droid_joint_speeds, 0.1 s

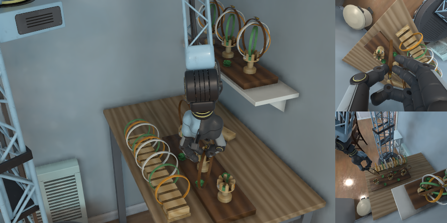R joints 42 72 -36 102 -95 -52 -69, 341 -550 271, 27 14 -95, -42 91 2, 5, tips 0 -17 176, 30 18 178, 0 11 177, -30 -25 119. Torso joints 945. Base. Camera -367 -1114 949, 60 61 -51, 71 -70 0

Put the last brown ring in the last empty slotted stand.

[-0.07, 0.04, -0.08, -0.31, -0.40, -0.18, -0.12, 1.00, 0.000, 0.000, 0.000, 0.000, 0.000, 0.000, 0.000, 0.000, 0.000, 0.000, 0.000, 0.000, 0.000, 0.000, 0.000, 0.00]
